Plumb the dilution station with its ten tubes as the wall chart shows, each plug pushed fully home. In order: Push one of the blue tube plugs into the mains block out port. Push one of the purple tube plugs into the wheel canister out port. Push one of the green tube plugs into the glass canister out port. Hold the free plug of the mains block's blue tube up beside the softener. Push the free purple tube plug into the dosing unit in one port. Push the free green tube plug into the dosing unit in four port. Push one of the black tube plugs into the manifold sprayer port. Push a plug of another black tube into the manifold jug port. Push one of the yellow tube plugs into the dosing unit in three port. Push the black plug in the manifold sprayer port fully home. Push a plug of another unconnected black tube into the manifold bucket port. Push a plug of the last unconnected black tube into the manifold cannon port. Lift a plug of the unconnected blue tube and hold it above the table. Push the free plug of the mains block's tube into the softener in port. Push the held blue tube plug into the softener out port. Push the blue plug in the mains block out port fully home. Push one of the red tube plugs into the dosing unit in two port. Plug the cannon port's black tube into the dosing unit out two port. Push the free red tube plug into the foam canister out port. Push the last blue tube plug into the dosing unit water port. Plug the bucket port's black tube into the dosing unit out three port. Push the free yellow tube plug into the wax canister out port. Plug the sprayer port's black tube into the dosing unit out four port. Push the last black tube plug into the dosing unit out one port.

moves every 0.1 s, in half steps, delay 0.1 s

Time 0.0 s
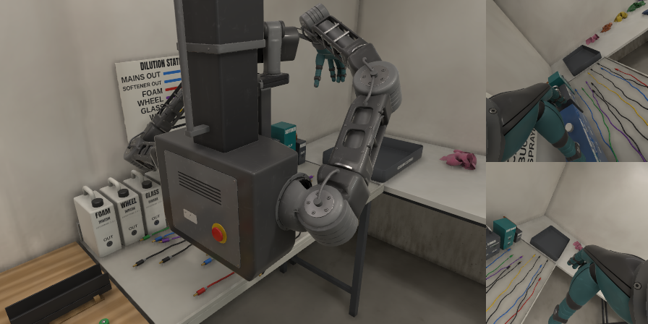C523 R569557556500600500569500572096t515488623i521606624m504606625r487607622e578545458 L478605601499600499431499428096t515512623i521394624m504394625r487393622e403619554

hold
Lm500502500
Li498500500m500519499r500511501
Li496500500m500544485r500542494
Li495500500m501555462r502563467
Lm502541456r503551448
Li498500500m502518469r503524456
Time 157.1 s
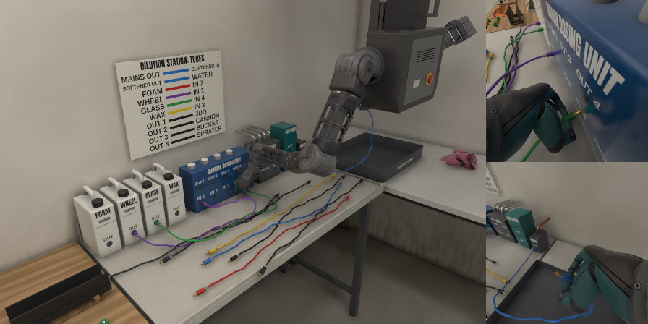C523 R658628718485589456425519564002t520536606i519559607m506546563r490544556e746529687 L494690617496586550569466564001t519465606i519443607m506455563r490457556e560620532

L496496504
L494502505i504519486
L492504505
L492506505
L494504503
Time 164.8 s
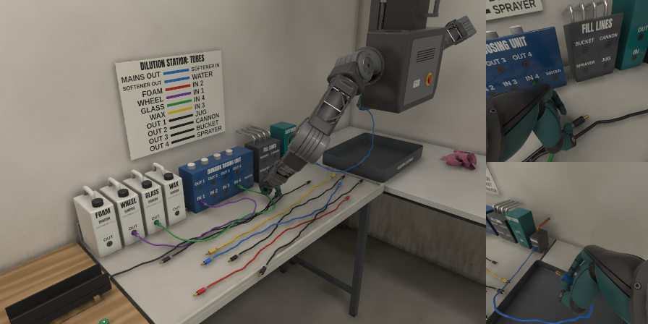C523 R657628718485589456425519564001t521536605i518559608m506546563r490544556e746529687 L529692606526592529574500433010t517471606i517435608m506457574r490460566e548594504

L516522516500474498500e559550509
L505522511500482500500e546540513
L497522508500488500500
L491518507500488500500
L483512508498486500500
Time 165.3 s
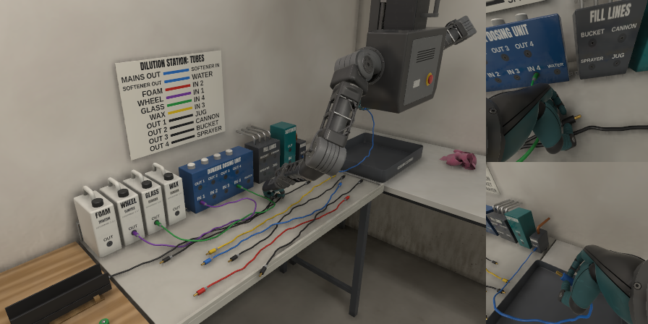C523 R658628718485589456425519564001t521536605i518559608m506546563r490544556e746529687 L532697611521591535586499450010t517471606i517435608m506457574r490459566e561606506

L485510508500488500500
L487514508500492500500
L492516505
L496514502500498500500i501505500
hold
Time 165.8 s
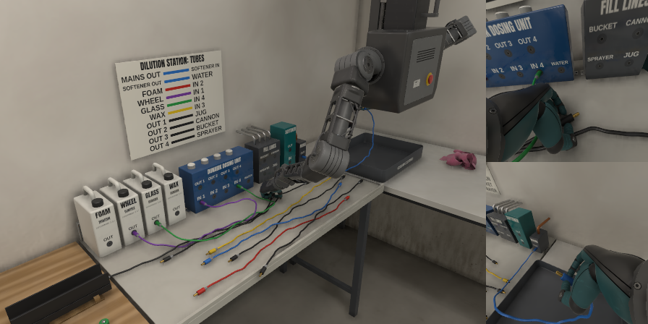C523 R658628718485589456425519564001t521536605i518559608m506546563r490544556e746529687 L528699613518592536590499457010t518471606i518436607m506457574r490460566e564610509

Li500504501
Li500504501
Li500504501
Li500504500
Li501504500
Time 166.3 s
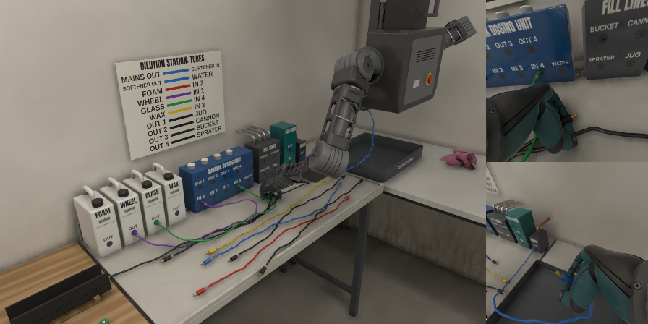C523 R657629718485589456425519564001t521536605i518559608m506546563r490544556e746529687 L528699613518591536591499458007t519471606i519442607m506457574r490460566e564610509

Li501504500
Lt499497499i500502499
Lt500488496i502509495m500500497r500500498
Lt501480491i503515490r500500497
Rt499508496i502490494 Lt501479490i503518488m500500497
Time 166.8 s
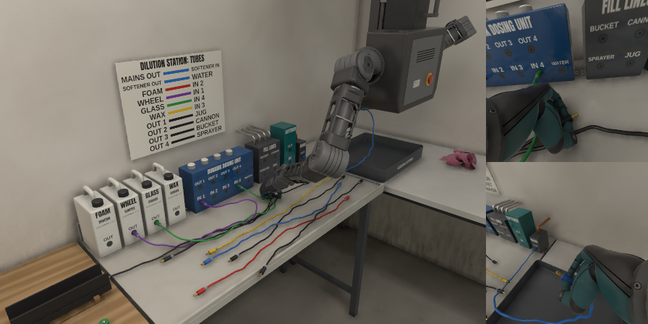C523 R658628718485589456425519564001t521536605i518559608m506546563r490544556e746529687 L528699613518591536591498458003t520468605i521445607m506456573r490459565e564610509

L500508502t500480489i501519487m500500497r500500497
L500492498t501480489m500500497r500500497
L500474498m500500497
L500456504500494500500i504521486m500500497r500500497
L501450508500488498500t502483491i504519488m500500497
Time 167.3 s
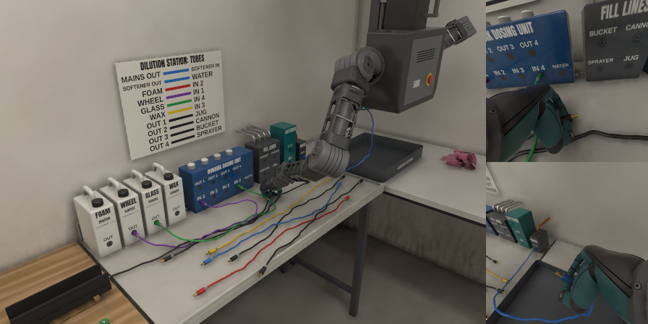C523 R658628718485589456425519564002t520536605i518559608m506546563r490544556e746529687 L528697613518592536591499458001t518466606i519444608m507456568r490460561e564609508

L506456515501480494500t501488494i502515492m500500497r500499497
L507464523501470490500t501491496i502512494m500500497r500499497e526518513
L509474527501464490500t501490495i502514492m500500497e537530524
L505480530501462490500m500499498r500499498
L507488527501462490500t502488494i500516490
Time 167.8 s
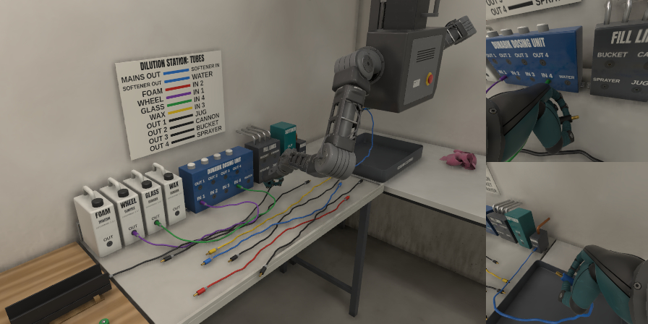C523 R658628718485589456425519564001t520536605i518559608m506546563r490544556e746529687 L529686618515590541598492482001t516466606i521444610m507456563r490458556e569612509

L507494527501464488500t504486492i501517488r500498499
L509498527501464490500t504483491i501519487r500499500
L507500527501462490500t504484491
L509502527501462490500t503488493i503515490m500499499
L507502529501462488500t504486492i503517488m500499500e533528559
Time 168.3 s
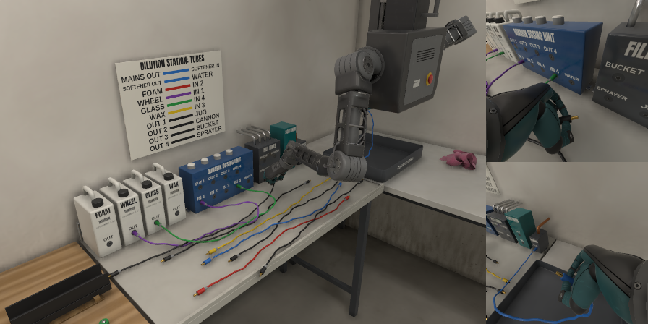C523 R658628718485589456425519564002t520536605i518559608m506546563r490544556e746529687 L531684626509588546597482516001t515465606i519444609m507455563r490457556e582621521

L509502527499464488500t504484491i503519487
L507502527499464490500t504486492i503517488
L509500529501462490500t504484491i504519487e510516555
L510500531501462490500t505482489i504521485e483510546
L505504530501464490500t504485492i503518488e469508544
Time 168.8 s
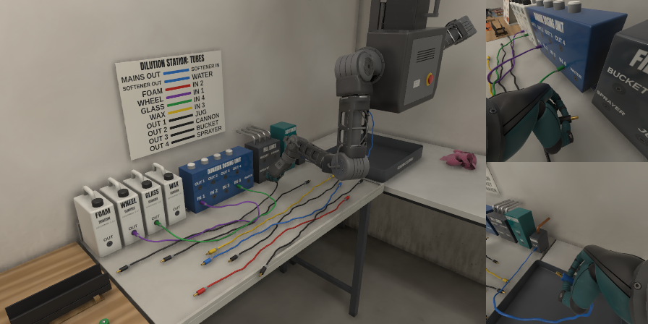C523 R658628718485589456425519564002t520536605i518559608m506546563r490544556e746529687 L533684633502588548584472547001t515465606i519444609m507454563r490457556e589627536

L505510528501464488500t504490495i503514492m500500499r500499499e467506544
L503514530501468490500t503491496i502512493e467504546
L495518531499474492500t503490495i503514492e467502546
L487520530499484494500t503491495i502513492r500501501e462498538
L481516526500492498500m500500501e459496529
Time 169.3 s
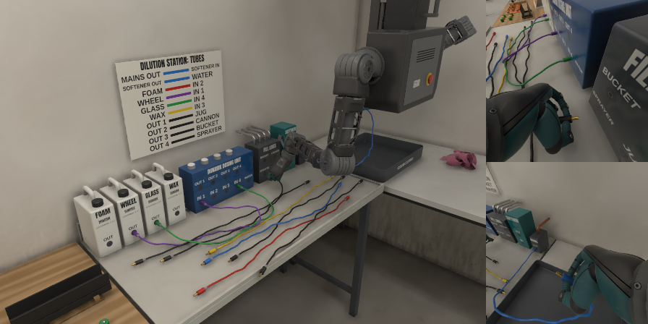C523 R658628718485589456425519564002t520536605i518559608m506546563r490544556e746529687 L533688641495588548565466568002t516466606i520444610m507454562r490456555e581629548

L483508514e470496515
L492502505t502491495
hold
hold
hold
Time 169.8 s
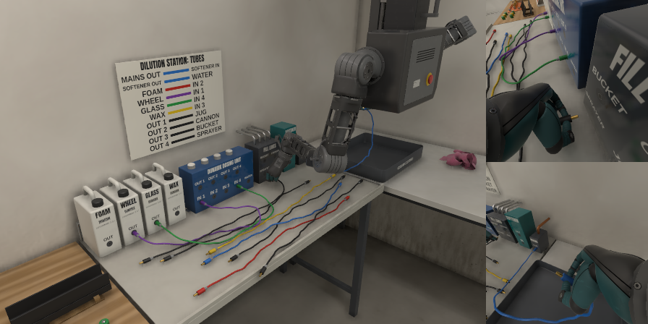C523 R658628718485589456425519564002t520536605i518559608m506546563r490544556e746529687 L530689644495588548564466569002t517466606i518444610m507454563r490457556e575628552

hold
hold
hold
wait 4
L491500511502498502500
L482500520504496504500t501491496
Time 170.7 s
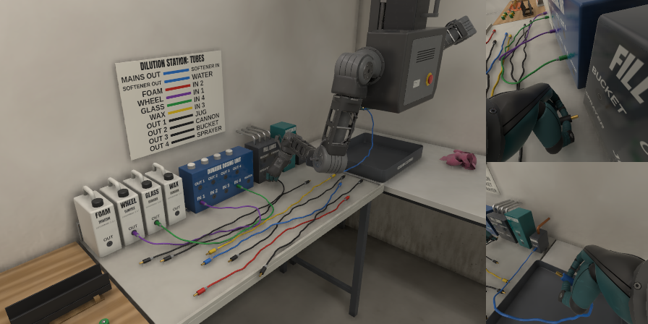C523 R658628718485589456425519564002t520536605i518559608m506546563r490544556e746529687 L530689644495588548564466569002t517466606i518444610m507454563r490457556e575628552

L481498524504494504500e488498519
L482500520502496504500e480496516
L486500516e477494513
L487500511e479494508
L493500507e487496506
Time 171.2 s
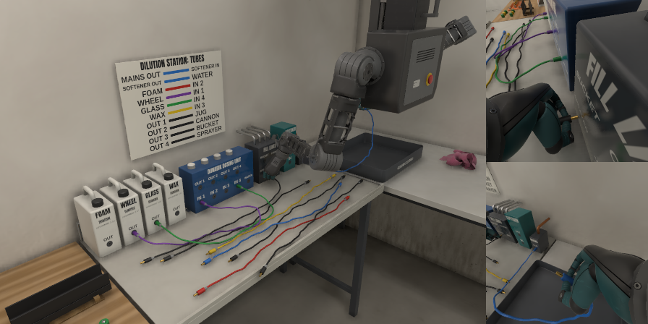C523 R658628718485589456425519564002t520536605i518559608m506546563r490544556e746529687 L526689649491586550562466570002t516466606i518444610m507454563r490457556e572627556

L496500504502500500500t502490495i503514491
L497498506t502488493i503516489
Lt503486492i504518487
Lt504484491i504519486
Lt504482490i504521485
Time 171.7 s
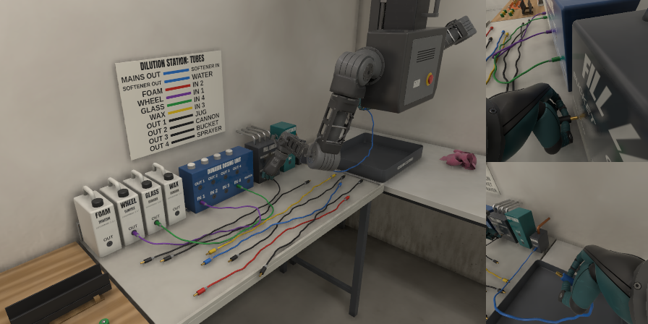C523 R658628718485589456425519564002t520536605i518559608m506546563r490544556e746529687 L525690649491586550562466570001t514465606i519444609m507454563r490457556e570627557

Lt505480488i505522483
hold
hold
L502496502
L508496495
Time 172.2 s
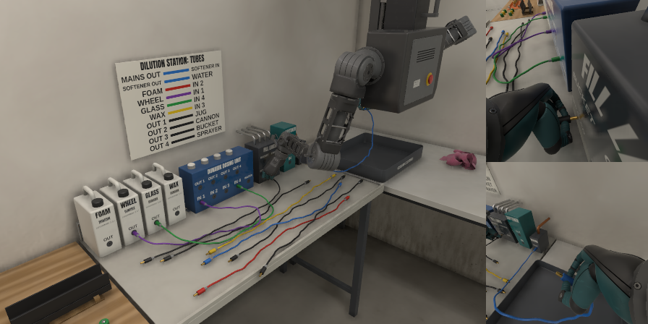C523 R658628718485589456425519564002t520536605i518559608m506546563r490544556e746529687 L525689649491586550562466570001t514465605i518444609m507454563r490457556e570627557

L511498491
L513502487t504485491i504519487
L509500489t503489495i503515491m500500499r500499499
Lt503492496i503513492
hold
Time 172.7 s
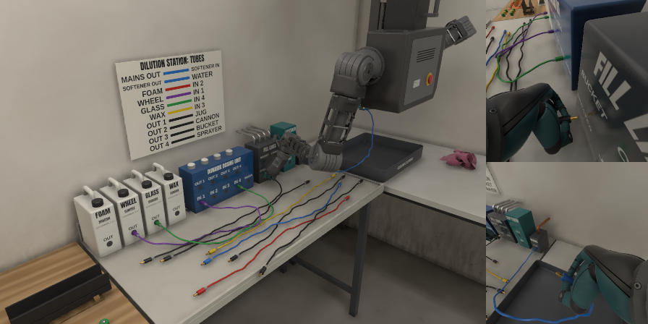C523 R658628718485589456425519564002t520536605i518559608m506546563r490544556e746529687 L527689648491586551562465570001t514465606i519444609m507454563r490457556e572627554

Li503513492
hold
hold
hold
hold
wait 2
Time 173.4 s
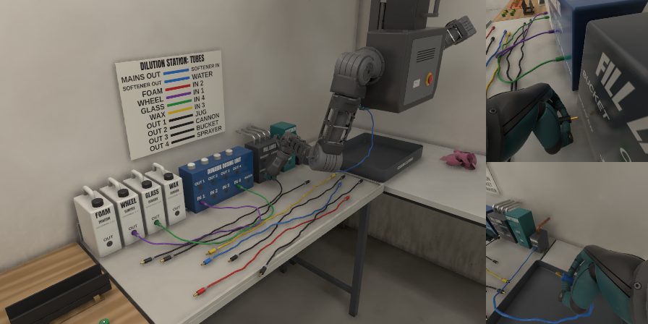C523 R658628718485589456425519564002t520536605i518559608m506546563r490544556e746529687 L527689647491586551562465570002t515466606i518444609m507454562r490456555e572627554

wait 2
L492502503
L485504508
L483502512
L487500511
L493500507
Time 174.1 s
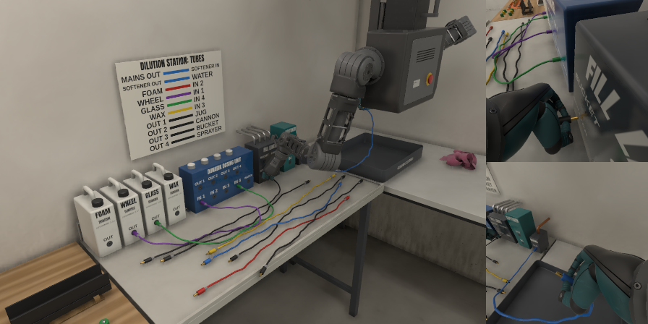C523 R658628718485589456425519564002t520536605i518559608m506546563r490544556e746529687 L524689649491586551563465570002t515466606i518444609m507454562r490456555e571627556

hold
hold
hold
hold
L499492506t502491495m500500501r500501501
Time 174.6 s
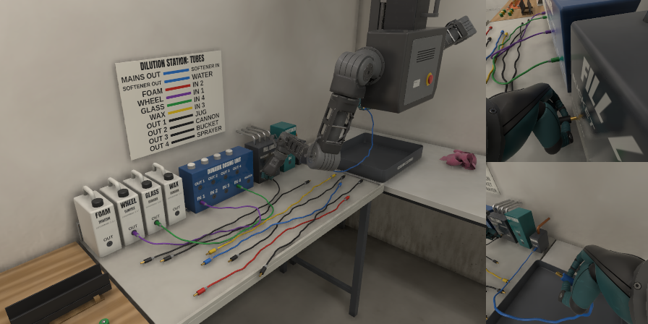C523 R658628718485589456425519564002t520536605i518559608m506546563r490544556e746529687 L524690649491586550562466570002t515466606i518444609m507454562r490456555e570627557

L499488508
L496488515t502489494i503515491
L490490519t503487493i504517489
L486490522t503485491i504519487
L487488524t505482490i504521486
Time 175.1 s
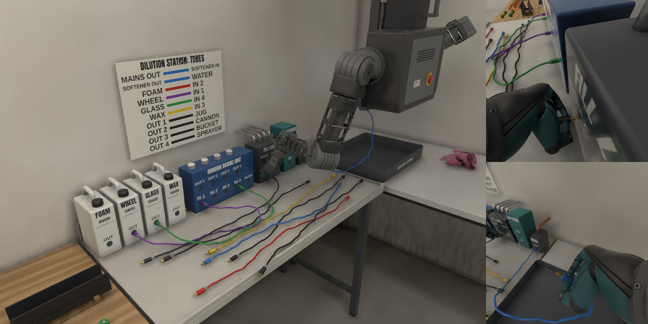C523 R658629718485589456425519564002t520536605i518559608m506546563r490544556e746529687 L523688650491586550562466571001t514465606i518443609m507454563r490457556e570627558

Rt500508497 L485488524t506481489i505522484
L483488526t506480488i505523483
L481488528
L481486528
L481484528
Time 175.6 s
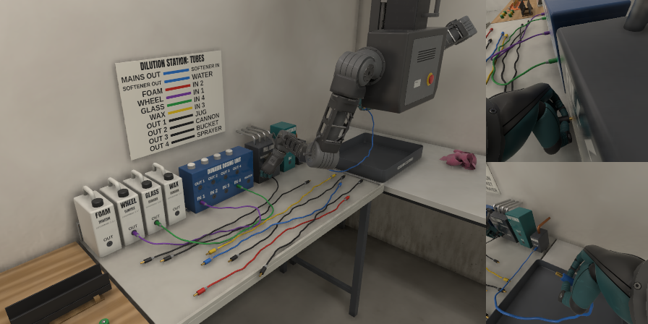C523 R658629718485589456425519564002t520536606i518559608m506546563r490544556e746529687 L523689651491587549562466571001t513465605i518443609m507454563r490457556e569627560

L479484529
L483484526505500506500e489496509
L486484522507498507500
hold
hold
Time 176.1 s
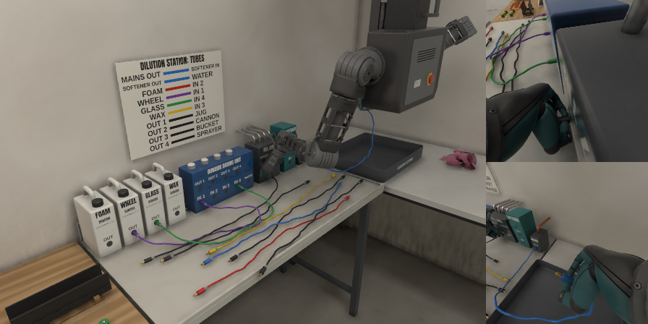C523 R658629718485589456425519564002t520536606i518559608m506546563r490544556e746529687 L522688652488585551561466571001t513465605i518443609m507454563r490457556e569626561

hold
hold
L486486522504502504500
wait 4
L495486509t504489494i503514492
L503484494t500499500i500502500
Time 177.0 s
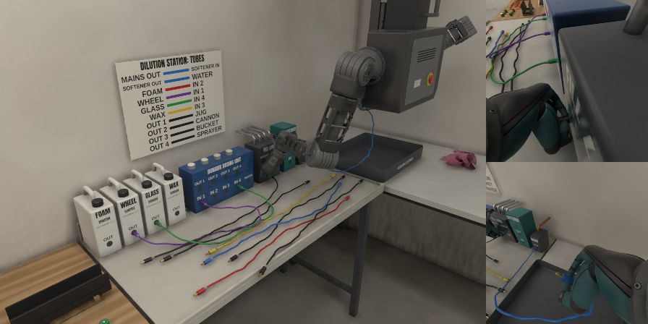C523 R658629718485589456425519564002t520536606i518559607m506546563r490544556e746529687 L522689652488585551562466571001t513465605i518443609m507454563r490457556e569627560

L510470479t500502500i500499500
L519456468500506502500t499504500i500498498
L530458466498516504500t500508501i499491498m500501502r500501502
L534466476499528506500t502505500i499492498m500501505r500501505e492494443
L532476484499534506500t503502500m500500506r500501505e484490445
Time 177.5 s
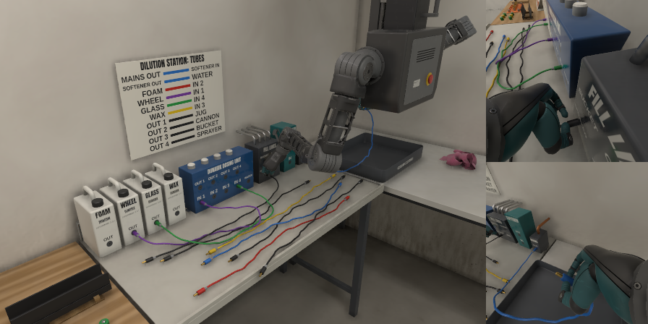C523 R658628718485589456425519564002t520536606i518559607m506546563r490544556e746529687 L526681647489584553566466567007t514469606i518439609m507455563r490457556e570627550

L531486490499536508500t503500500i500500499m500500506r500501505e482488452
L530494495499538508500m500500505r500501505
L528498497499538508500m500501505r500501504
L524498499501538508500r500501503
L526500499501538508500
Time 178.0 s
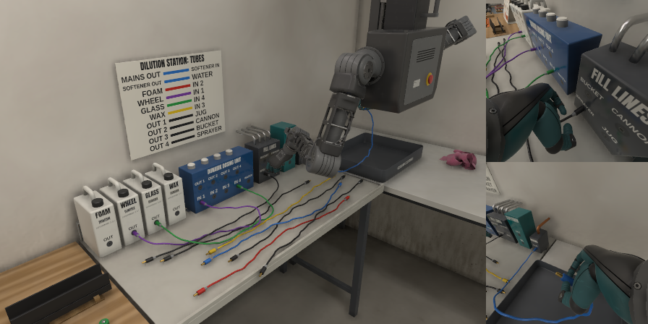C523 R658628718485589456425519564002t520536606i518559607m506546563r490544556e746529687 L535677644501584554587473542011t517471606i517435608m507456572r490459564e566624538

L526500497499538508500
L526500499499538508500
L524498501501538508500e471478473
L526498499501538508500e469478475
L526498499501538508500e471478479
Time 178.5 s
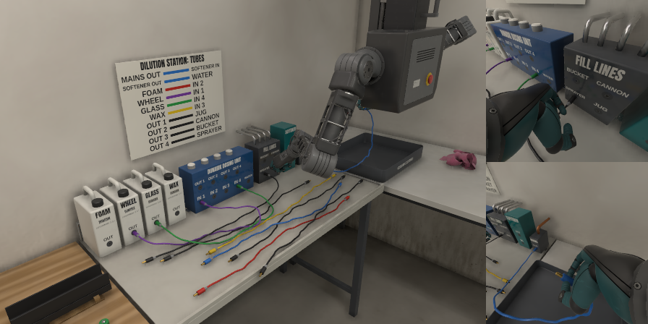C523 R658628718485589456425519564002t520536606i518559607m506546563r490544556e746529687 L542677643513585551598480509010t517471606i517435608m507456574r490460566e561619530

L526500499501538508500
L526498501499538508500
L526500501499538508500
L526500501501538506500
L526500499501538506500
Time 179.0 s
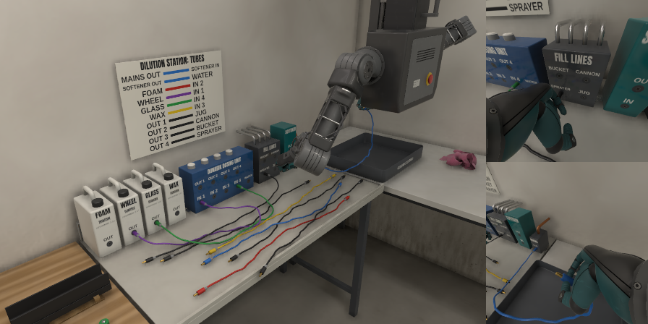C523 R658628718485589456425519564002t520536606i518559607m506546563r490544556e746529687 L550677643523587544596487475010t517471606i517435608m507456574r490460566e554614526

L526502499499536508500
L526508499499536508500
L526514499501534508500
L524516499501532506500e476486505
L524522499499532506500
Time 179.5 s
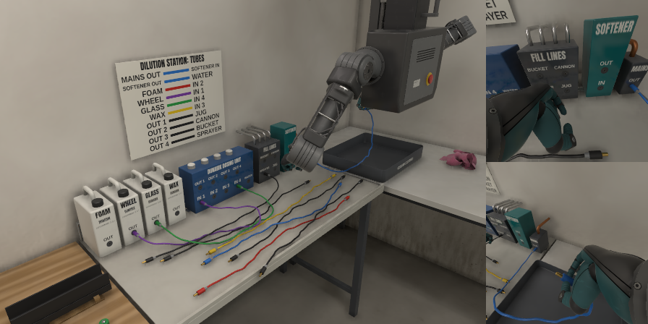C523 R658628718485589456425519564002t520536606i518559607m506546563r490544556e746529687 L557679642530589535583494445010t517471606i517435608m507456574r490460566e548610525

L522524500499532506500
Rt501509496i502491495 L524526499501530506500
L524526499501530506500
L524526499501530506500
L522526500499528506500
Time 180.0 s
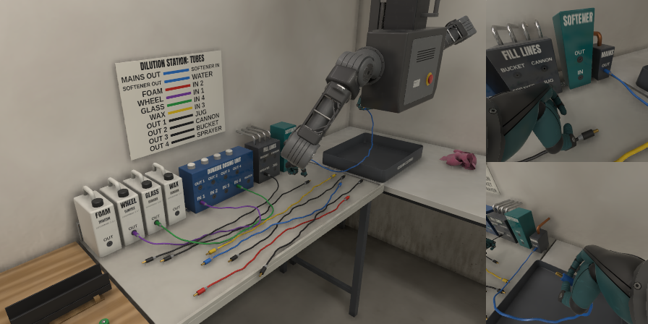C523 R658628718485589456425519564002t520536606i519559607m506546563r490544556e746529687 L564685641533591526564498423010t517471606i517435608m507456574r490460566e544608527

L520522498498524504500
L514514500500518504500
L506506499
L502502500500502500500
hold
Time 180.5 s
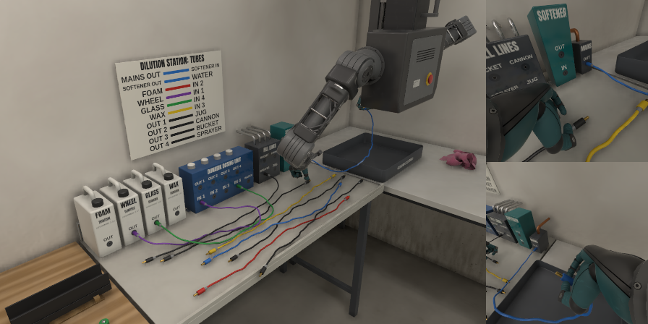C523 R658628718485589456425519564002t520536606i519559607m506546563r490544556e746529687 L568690641534592519549500413010t517471606i517435608m507456574r490460566e541608531

L500500500
hold
hold
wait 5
L504504504500494500500
L511510505500486500500
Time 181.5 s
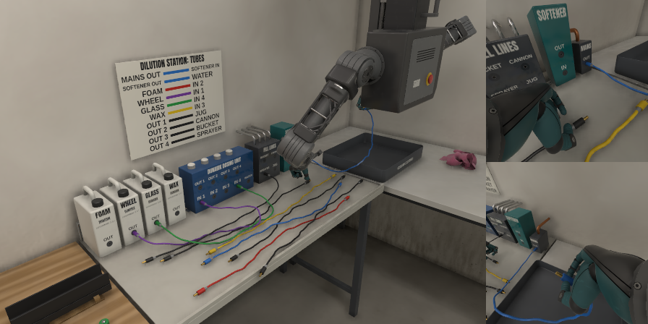C523 R658628718485589456425519564002t520536606i519559607m506546563r490544556e746529687 L568690641534592519549500413010t517471606i517435608m507456574r490460566e541608531

L517516508500478498500
L519522510500472498500
L515526508500476500500e551534504
L513528505500482500500
L504530504
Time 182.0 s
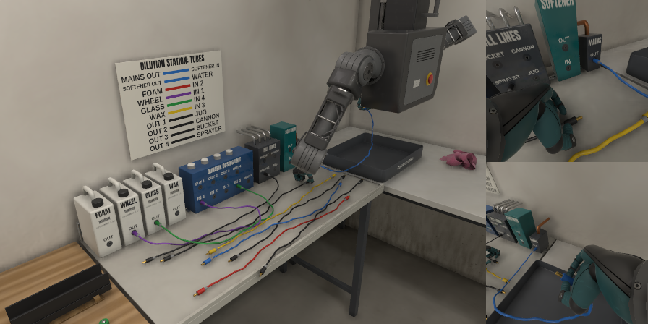C523 R658628718485589456425519564002t520536606i519559607m506546563r490544556e746529687 L572695643531592525564499423010t517471606i517435608m507456574r490460566e552615530

L502530502
L500520500
L500512498t500496501i500504501
hold
Li500504501
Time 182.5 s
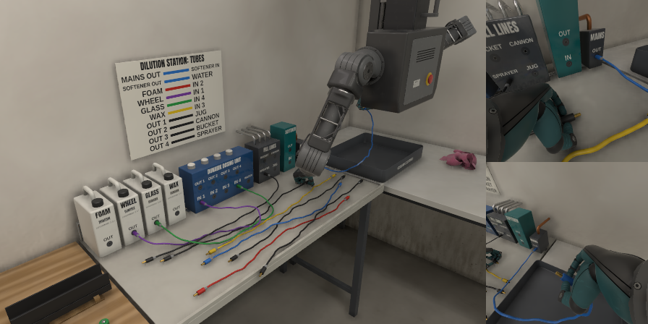C523 R657628718485589456425519564002t520536606i519559607m506546563r490544556e746529687 L572699644530592527567500426008t518470606i518437607m507456574r490460566e556618532

Lt499497501i500504501
Li500504501
Lt499499501i500500501
Lt500495497i501506497m500500499r500500499
Lt501487493i503513492m500500497r500500497
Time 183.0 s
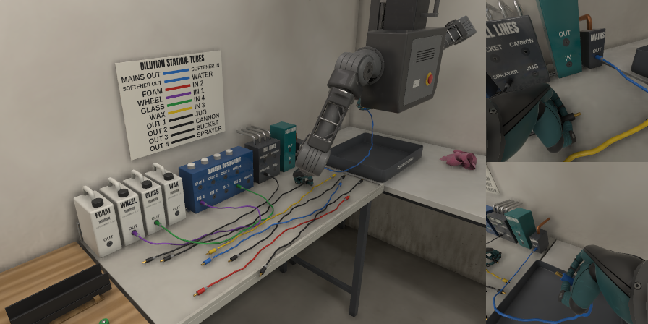C523 R657628718485589456425519564002t520536606i519559607m506546563r490544556e746529687 L572699645530592527567500426003t518467606i518441608m507456574r490460566e556618532

L503508494t502481489i504518488
L502490496t501483491i502516490m500500497r500500497
L502470498500498500500t501482490i501518489m500500497r500500497
L496454500500494498500t502483491i503517491m500500497
L494452501500490496500t502488494i502513494m500500497r500500497
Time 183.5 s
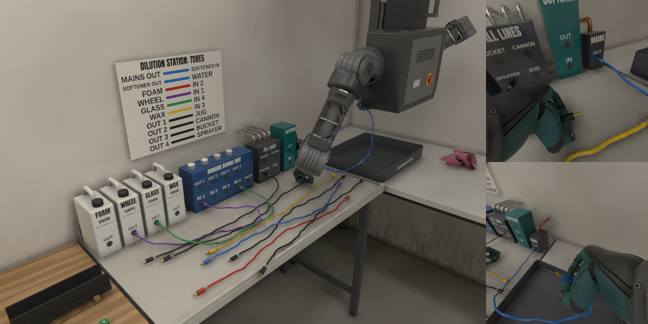C523 R658628718485589456425519564002t520536606i519559607m506546563r490544556e746529687 L572695644530592527568500427000t518465605i519442607m507456569r490460561e556617531

L488460503499480494500t501492496i501509496m500500497r500499497e501498492
L484472504499468494500t501493496i502508496m500500497e516506496
L483478506499464492500m500500497r500499497
L482480504499464492500t501492496m500500497r500499498
L480484504499464492500
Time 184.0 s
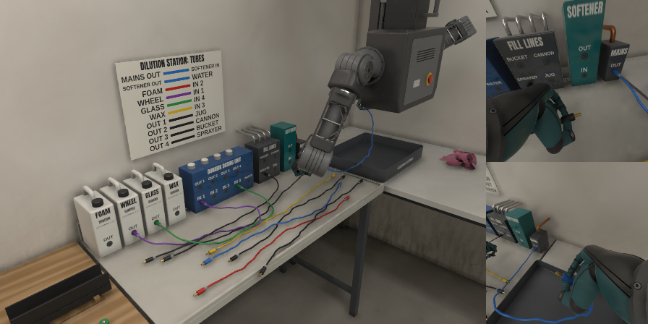C523 R658628718485589456425519564002t520536606i519559607m506546563r490544556e746529687 L569687645528590533583494445001t518465605i519442608m507456564r490459557e558617529

L482488504499462492500
L483494506499462492500m500499499r500499499
L483498506499462490500
L480500504499464490500e528516519
L482500504497464492500e527516521
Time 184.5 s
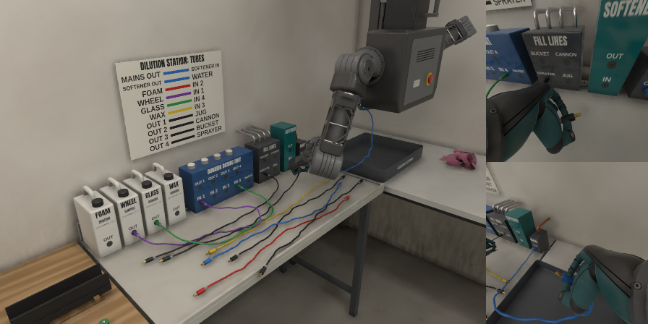C523 R658628718485589456425519564002t520536606i519559607m506546563r490544556e746529687 L564684647523588541596487473002t518465605i520442608m507455562r490457556e567622531

L482500504497464492500e531516525
L485500506499462492500e533516526
L483502506499462492500
Rt500510495i501491496 L481500506499462492500
L483500506499464492500
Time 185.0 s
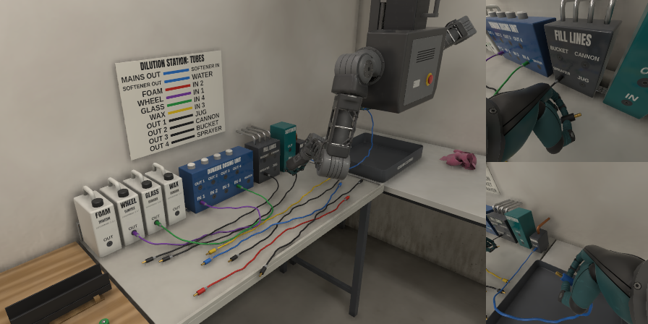C523 R658628718485589456425519564002t520536606i519559607m506546563r490544556e746529687 L558684649514587547597479510002t518465605i520442608m507455562r490457555e575626537

L483502506497464492500
L483500506497464492500
L483500508499462490500e518506538
L483500508499462490500i501509495e496502539
L483502508499464492500t502492497e476500537
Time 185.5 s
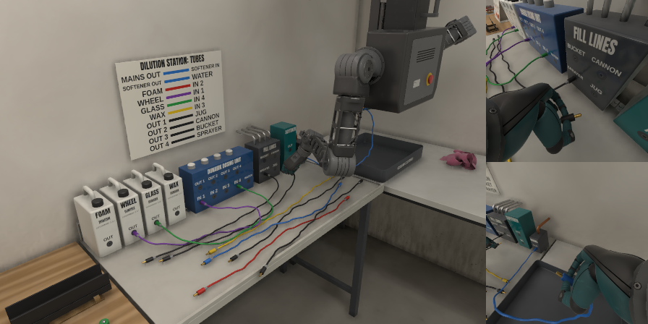C523 R658628718485589456425519564002t520536606i518559608m506546563r490544556e746529687 L553684651505587549586471542002t518465605i520442608m507455562r490457555e582629546

L483506508499464492500e474500537
L483512506497464492500e492502539
L481516512497468492500e505502542
L480516516499476494500
L474514521500486496500
